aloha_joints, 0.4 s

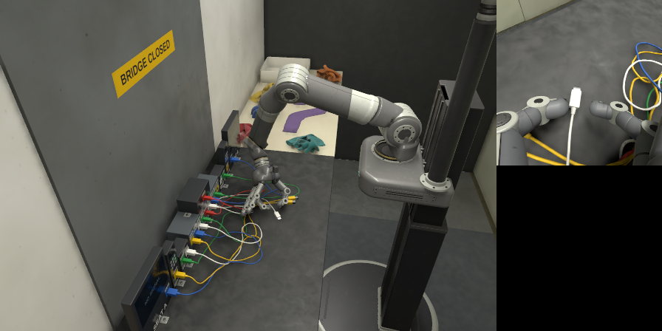R joints -14 62 -27 102 31 92 -124, 461 98 35, -42 60 -68, 74 66 12, 26, tips 0 -26 158, 30 125 157, 0 23 160, -30 125 157. Torso joints 869. Camera 225 1206 1047, 24 -78 -58, -96 -27 -3
[-0.249, 1.089, -0.467, 1.774, 0.541, 1.605, -2.156, 0.17, 0.000, -0.026, 0.158, 0.030, 0.125, 0.157, 0.000, 0.023, 0.160, -0.030, 0.125, 0.157, 0.869]

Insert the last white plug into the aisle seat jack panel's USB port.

[-0.238, 1.124, -0.454, 1.777, 0.590, 1.570, -2.158, 0.17, 0.000, -0.026, 0.158, 0.030, 0.125, 0.157, 0.000, 0.023, 0.160, -0.030, 0.125, 0.156, 0.869]
